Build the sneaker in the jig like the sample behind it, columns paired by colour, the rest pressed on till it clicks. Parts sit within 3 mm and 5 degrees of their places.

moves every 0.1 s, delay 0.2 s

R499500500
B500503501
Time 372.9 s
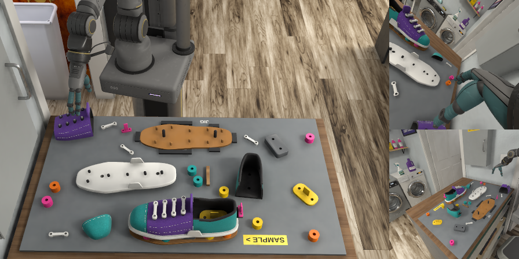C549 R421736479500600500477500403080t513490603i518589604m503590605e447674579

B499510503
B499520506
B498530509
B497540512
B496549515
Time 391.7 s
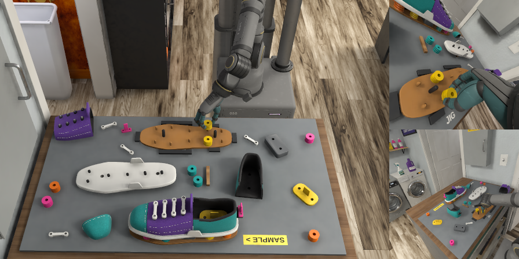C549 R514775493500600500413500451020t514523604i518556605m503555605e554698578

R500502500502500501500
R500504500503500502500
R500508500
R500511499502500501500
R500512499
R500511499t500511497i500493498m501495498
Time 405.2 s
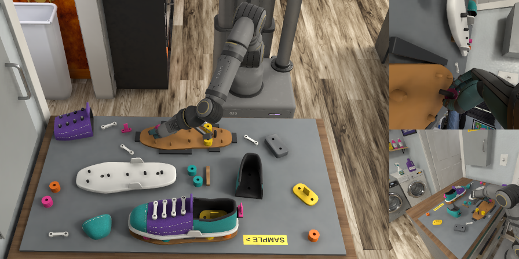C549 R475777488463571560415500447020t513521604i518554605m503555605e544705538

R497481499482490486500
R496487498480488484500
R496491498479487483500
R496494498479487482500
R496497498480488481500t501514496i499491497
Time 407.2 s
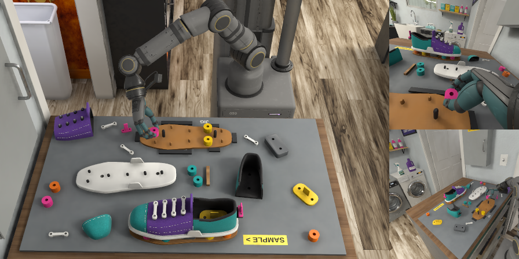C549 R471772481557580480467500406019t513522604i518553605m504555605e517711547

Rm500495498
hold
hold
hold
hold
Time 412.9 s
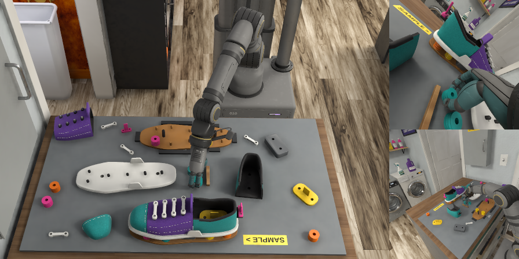C549 R505782441500600499468499405020t513523604i518555605m503556605e542708534

R490473516
R482475530501499499500
R471482548501498499500
R463489561501497499500
R460497567500497500500
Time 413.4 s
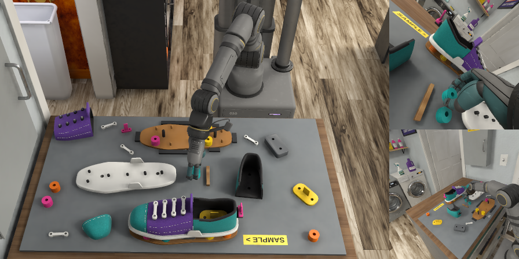C549 R503774446500600499468499405020t513522604i518555605m503555605e542705538

R461504566500497500500t501514496
R468509555t502516495i499490497m500494498
R476510541501498500500t502518494i499489496
R486508524
hold
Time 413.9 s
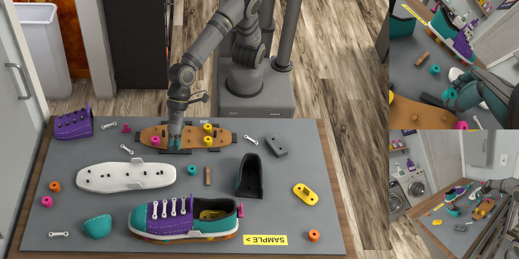C549 R488773471501600499472500404020t512523604i518555605m503555605e540700553

hold
hold
hold
R500501499499500501500
R500503500498500502500
R500508500
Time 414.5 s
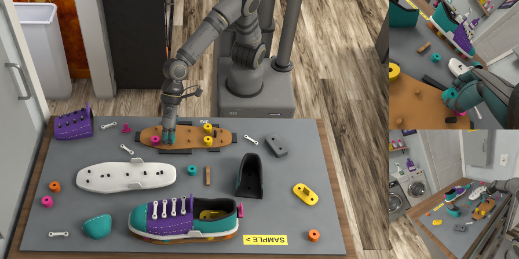C549 R484775478500600500473500404019t513523604i518555605m503556605e540699555

R500512500
R499513500
R499511499t501513496i499492497m501495498
Rt500504499i500497499m500498499
Rt500499500i500501500m500501500
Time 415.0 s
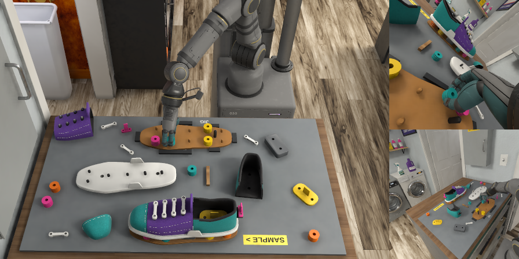C549 R484778478499600498473498404019t513523604i518555605m503556605e540700554

R500501500t500499500i500501500m500502500
Rt500499500i500502500m500502500
Rt500498500i500502500m500503500
Rt500495500i500506500m500505500
Rt500495500m500505500
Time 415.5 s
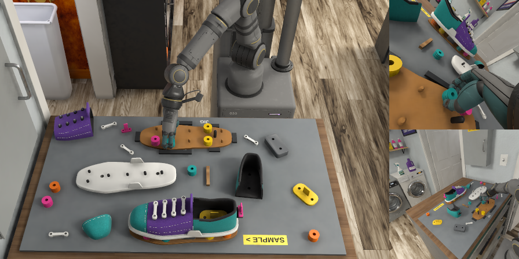C549 R484780478499600498473498404023t513521604i518557605m503557605e539700554

hold
Ri499502500
hold
hold
hold
R501487497t500496500i500504500m500504500
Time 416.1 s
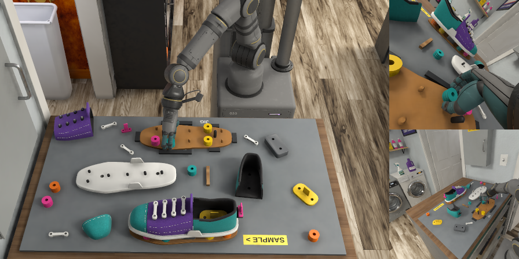C549 R484780478499600498473498404034t512516604i518563605m503563605e539700554

R505476492
R514472478
R524478462500499499500
R533493447501499499500
R538505441501498499500
R534514446
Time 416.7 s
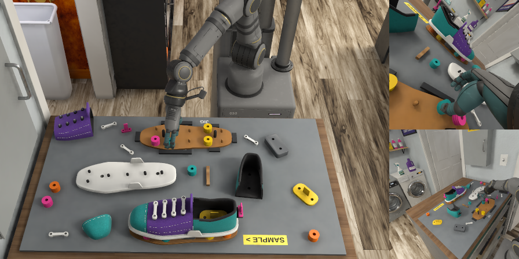C549 R488772472499600498473498404042t512512604i518566605m503567605e541699554

R527516458
R516512475
hold
hold
hold
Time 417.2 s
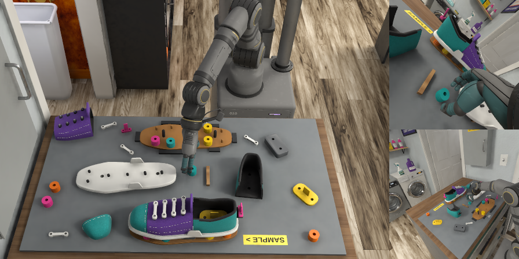C549 R500776452500600500475500403042t512512604i518567605m503567605e541703542

hold
R500509500501500499500
R500517500t500503500i500498500m501497500
R500518500t500505500i500495500m501495500
hold
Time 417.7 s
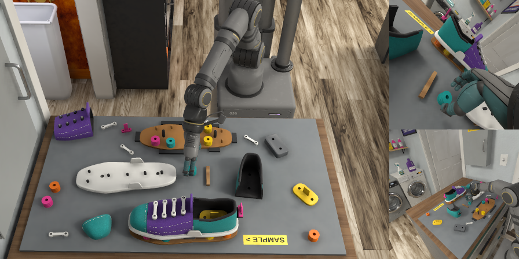C549 R501778451500600500475500403042t512512604i518567605m503567605e541704542

R499503500t500504500i500496500m500495500
Rt500504500i500496500m500495500
Ri500496500
Rt500503500i500496500m500495500
Rt500503500i500496500m500495500
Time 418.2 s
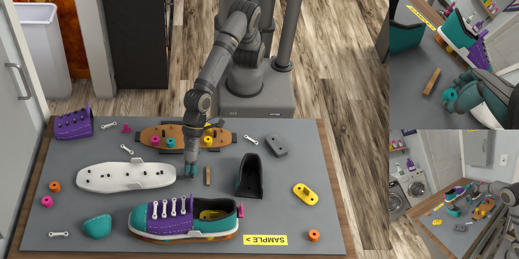C549 R501782451500600500475500403029t512518604i518560605m504559605e540705540

Rt500503500i500496500
Rt500503500i500496500m500495500
Rt500499500i500496500m500501500
Rt500504499i500499499m500499499
Rt501512497i500495498m500497498
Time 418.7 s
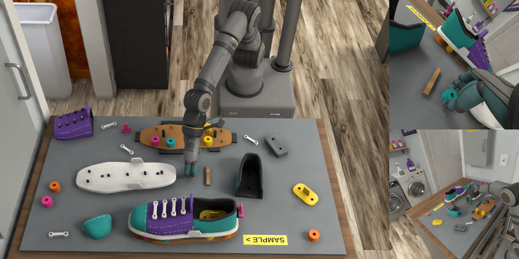C549 R501782451500600500475500403022t513520604i518555605m504555606e540705540

Rt502519495i500492497m500494498
R500498501t501514497i500493499m500495499
R498489504500499500500i499493498m500494498
R496478510500498500500
R488471528500495500500
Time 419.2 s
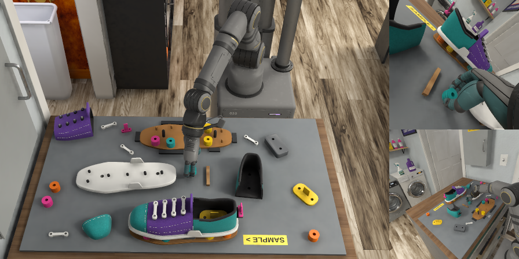C549 R501781451500600500475500403020t513523604i518555605m503555605e540705540

R481472548500492500500
R474480567500490500500
R471489575500488500500t501514496i500492498
R471498577500488499500t501516495i500490497m501493497
R472503573500488499500t501518494m501492497
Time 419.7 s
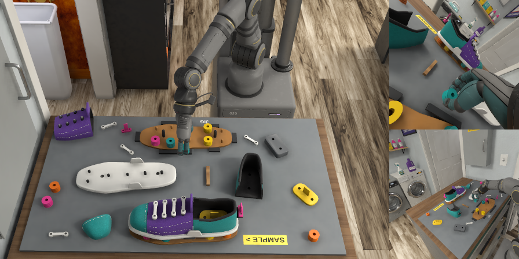C549 R494772468500600500484500401020t513522604i517554605m503555605e541700551

R477509559500490499500
R483512543501493500500
R491511524501496500500i499489496m500492497
R496506511
hold
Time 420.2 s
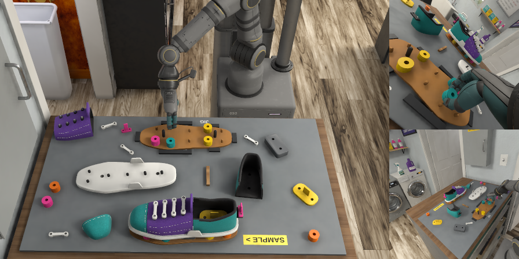C549 R485774494501600500498500400019t513523604i518554605m504555605e542698561

hold
hold
R500501500500500501500
R500504500499500502500
R500508500
R500512499
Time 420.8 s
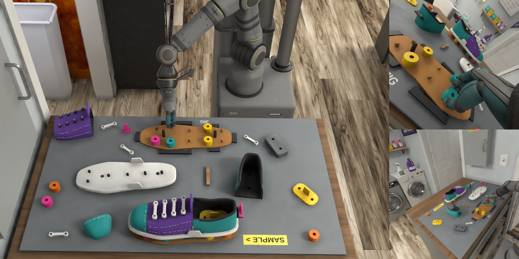C549 R484775496500600500499500400019t513523604i518554605m503555605e541698561

R500512499
R500511499t500513496i500492498m500494498
Rt500505499i500497499m500498499
Rt500499500i500501500m500501500
R500501500t500499500i500501500
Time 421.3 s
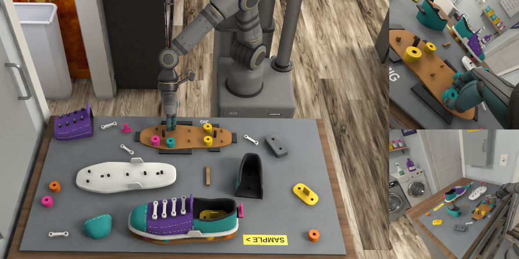C549 R484779496499600499499499400019t513522604i518554605m503555605e541698561

Rt500498500i500502500m500502500
Rt500498500i500502500m500503500
Rt500495500i500506500m500507500
Ri500507500
R500500499i500505500
hold
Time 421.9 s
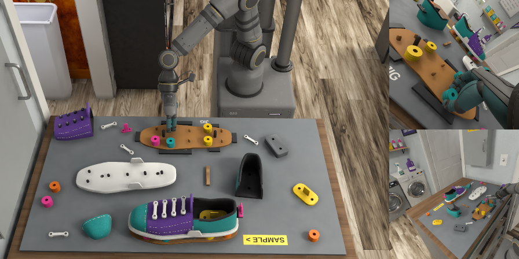C549 R484780496499600499499499400027t513519604i518558605m503559605e541698560

hold
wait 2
R501488498t500496500i500504500m500503500
R505476494500500499500
R516470483499501497500
R528472471499501495500
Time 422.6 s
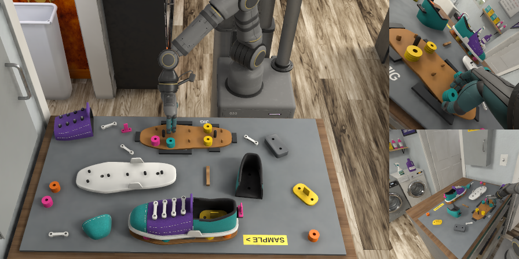C549 R484779495499600499499499400036t513515604i518563605m503564605e541698560

R541479457498502492500
R550483449498502490500
R555487444497503489500
R557488442497503489500
R558489442496503489500
